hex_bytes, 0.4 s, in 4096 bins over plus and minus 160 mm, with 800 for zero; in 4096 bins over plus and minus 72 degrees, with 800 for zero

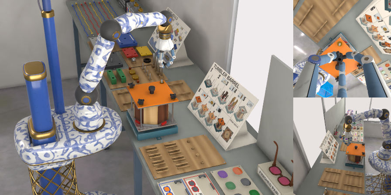R 92 1034 1983, 0 100 -1, 59 -1 -81, 24, tips 0 -21 146, 16 9 146, -17 10 145. Base. Camera 1349, 0 53 85, 100 0 0

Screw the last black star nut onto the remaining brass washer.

8197568C78037FF375F05800800800800800800800800800800800800
